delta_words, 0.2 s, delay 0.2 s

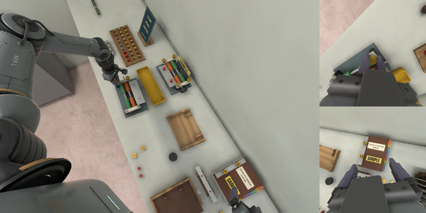R 338 701 -127, 38 82 43, 75 0 -66, 94. L -270 825 486, 0 100 0, 39 0 92, 23. Base. Head 42 69. Camera 902, 0 93 36, 100 0 0

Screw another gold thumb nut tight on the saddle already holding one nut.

R right 0 L up 2 ccw 39 open 15 B500500500
